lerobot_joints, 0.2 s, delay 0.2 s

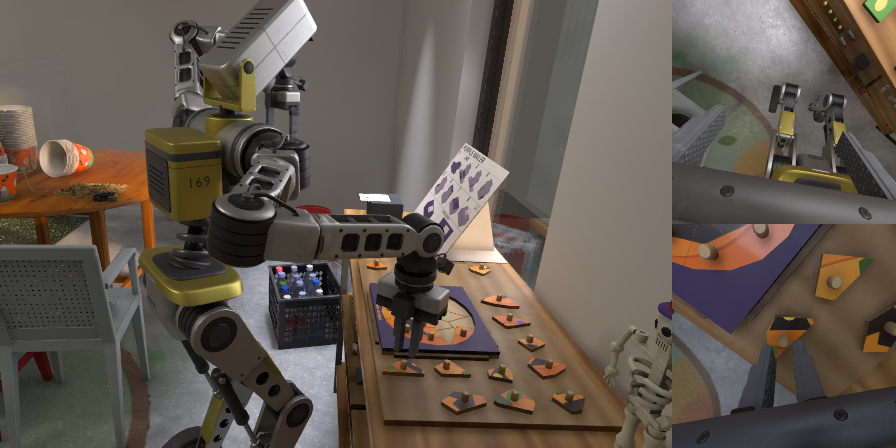R joints 94 137 -104 126 -99 83 -29, 123 -510 66, 1 0 -100, 32 -95 0, 18. L joints -15 136 48 125 -41 82 -122, 287 184 310, 0 0 -100, 0 -100 0, 110. Torso joints 379. Base. Camera -435 -987 549, 59 73 -34, 79 -61 6
{"right_j1.pos": 94.3, "right_j2.pos": 137.5, "right_j3.pos": -103.8, "right_j4.pos": 125.9, "right_j5.pos": -98.9, "right_j6.pos": 82.8, "right_j7.pos": -29.0, "right_grip.pos": 16, "left_j1.pos": -15.4, "left_j2.pos": 135.7, "left_j3.pos": 47.6, "left_j4.pos": 125.5, "left_j5.pos": -41.0, "left_j6.pos": 81.8, "left_j7.pos": -122.5, "left_grip.pos": 100, "t1.pos": 379.2, "forward.pos": 0.0, "left.pos": 0.0, "turn_left.pos": 0.0}

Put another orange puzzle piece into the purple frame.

{"right_j1.pos": 94.3, "right_j2.pos": 137.3, "right_j3.pos": -104.9, "right_j4.pos": 125.7, "right_j5.pos": -99.5, "right_j6.pos": 81.8, "right_j7.pos": -28.7, "right_grip.pos": 27, "left_j1.pos": -15.4, "left_j2.pos": 135.7, "left_j3.pos": 47.6, "left_j4.pos": 125.4, "left_j5.pos": -41.0, "left_j6.pos": 81.8, "left_j7.pos": -122.5, "left_grip.pos": 100, "t1.pos": 379.1, "forward.pos": 0.0, "left.pos": 0.0, "turn_left.pos": 0.0}
